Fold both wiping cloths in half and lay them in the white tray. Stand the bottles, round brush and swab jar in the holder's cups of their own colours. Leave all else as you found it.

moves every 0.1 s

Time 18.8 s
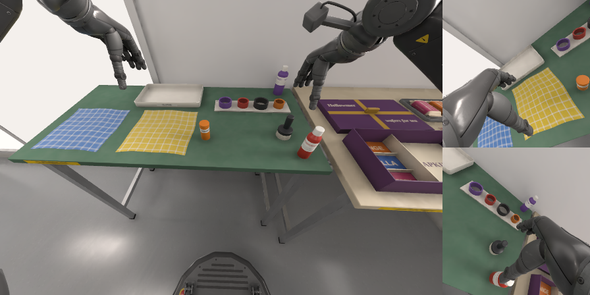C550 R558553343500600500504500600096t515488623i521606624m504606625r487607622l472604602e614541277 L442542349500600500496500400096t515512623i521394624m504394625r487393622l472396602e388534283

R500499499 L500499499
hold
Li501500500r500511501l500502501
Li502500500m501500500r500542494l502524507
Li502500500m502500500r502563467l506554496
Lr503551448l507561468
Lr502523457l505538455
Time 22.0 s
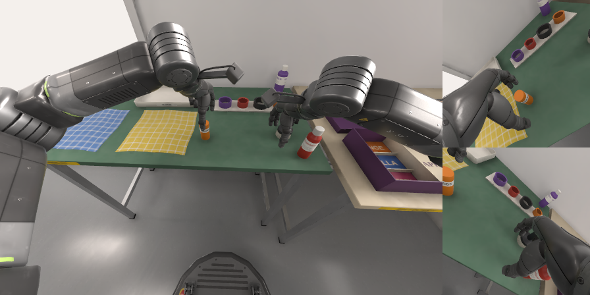C550 R543578330499600501499499600077t515501624i524593625m506593625r490540566l479539560e615552278 L490572341500600501483501401078t515500625i524407625m506407625r490460566l479461559e410543300

L507505498
hold
L499499499
R499499499
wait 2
R499498498 L499498499
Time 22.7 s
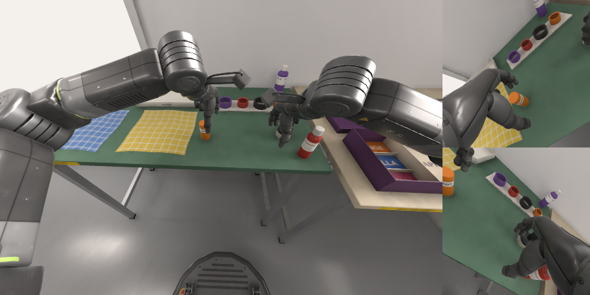C550 R543578330499600501499499600078t515501624i524593625m506593625r490540566l479539560e615552278 L492573341500600501483501401078t515500625i524406625m506407625r490460566l479461559e412544300

L498497498
hold
hold
R499499499
hold
B500501500
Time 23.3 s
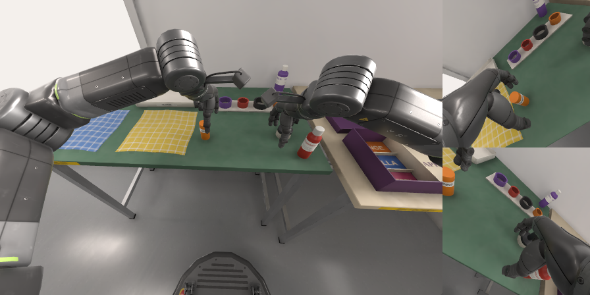C550 R543578330499600501499499600078t515501624i524593625m506593625r490540566l479539560e615552278 L492573341500600501483501401078t515500625i524406625m506407625r490460566l479461559e412544300

B502506500
B505516500
R497499500500500499500 B509527500
L495500501 B512537500
B514546500
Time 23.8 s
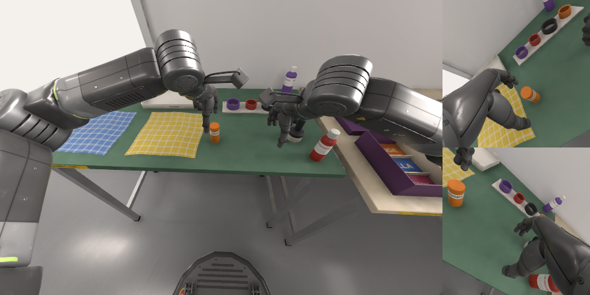C550 R542578331500600501499499600078t515501624i524593625m506593625r490540566l479539560e615552278 L491573341500600501483501401078t515500625i524406625m506407625r490460566l479461559e413544299

B516552500
B518557500
B520561499
B520563499
B520563500
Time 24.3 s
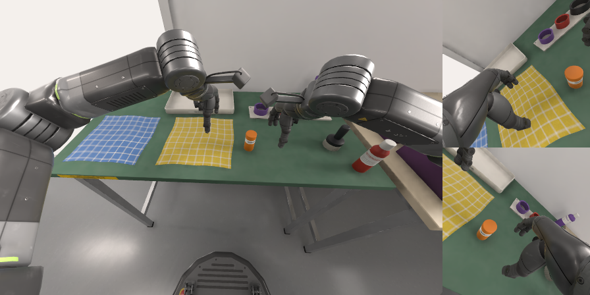C550 R543578330500600501499499600078t515501624i524593625m506593625r490540566l479539560e618552277 L492573341500600501483501401078t515500625i524406625m506407625r490460566l479461559e415544299

B519562500
B518557500
B516551500
B514544500
B511535500
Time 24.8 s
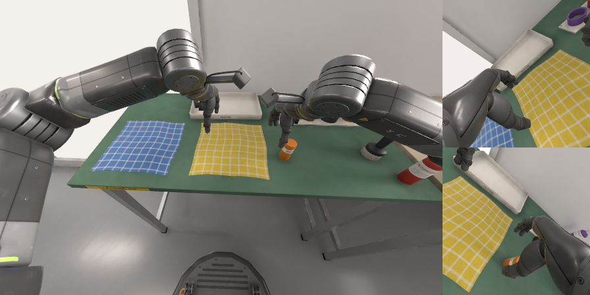C550 R543578330500600501499499600078t515501624i524593625m506593625r490540566l479539560e617552277 L492573341500600501483501401078t515500625i524406625m506407625r490460566l479461559e415544299

B509526500
B505516500
hold
hold
hold
